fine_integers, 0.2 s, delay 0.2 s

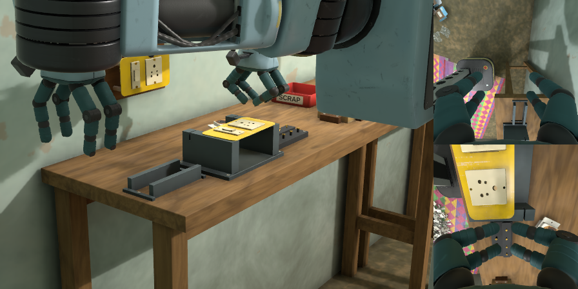R 439 -191 92, 0 0 -100, 100 -1 0, 15, tips 19 -16 109, 19 15 109, -19 15 109, -19 -15 109. L 380 329 164, 0 0 -100, 100 0 0, 75, tips 19 46 131, 19 -45 131, -19 -45 131, -19 45 131. Base. Camera -311 898 434, 59 -75 -31, -79 -62 0
43903,-19107,9201,22273,22142,81,1472,1858,-1559,10872,1857,1533,10882,-1857,1458,10852,-1857,-1455,10852,37993,32885,16416,-22245,-22138,20,7458,1859,4554,13090,1857,-4524,13095,-1857,-4528,13128,-1857,4530,13101,0,0,0

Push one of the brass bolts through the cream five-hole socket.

44077,-31650,6721,22269,22129,25,1475,1858,-1623,10873,1857,1543,10873,-1857,1467,10843,-1857,-1465,10843,37961,32862,16435,-22240,-22133,6,7509,1859,4574,13089,1857,-4560,13092,-1857,-4563,13126,-1857,4566,13099,-1,0,4
